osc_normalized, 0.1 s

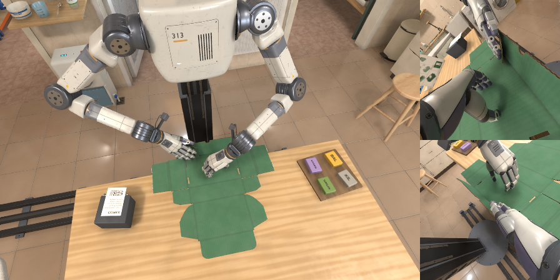R 153 -106 864, -66 37 -66, 73 53 -43, 30, tips 55 104 74, 27 145 95, 4 154 102, -17 145 97, -39 122 87. L 317 26 817, 1 0 -100, 0 100 0, 64, tips 14 -6 124, 21 -85 125, 4 -85 124, -12 -86 122, -27 -89 109. Base. Camera 804 -64 1762, -56 8 -82, 19 98 -4

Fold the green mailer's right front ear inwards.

[0.000, 0.000, 0.000, 0.000, 0.000, 0.000, 0.37, 0.000, 0.000, 0.000, 0.000, 0.000, 0.000, 0.000, 0.000, 0.000, 0.000, 0.000, 0.000, 0.000, 0.000, 0.000, 0.000, 0.000, 0.000, 0.000, 0.000, 0.000, -0.28, 0.000, 0.000, 0.000, 0.000, 0.000, 0.000, 0.000, 0.000, 0.000, 0.000, 0.000, 0.000, 0.000, 0.000, 0.000, 0.000, 0.000, 0.000]
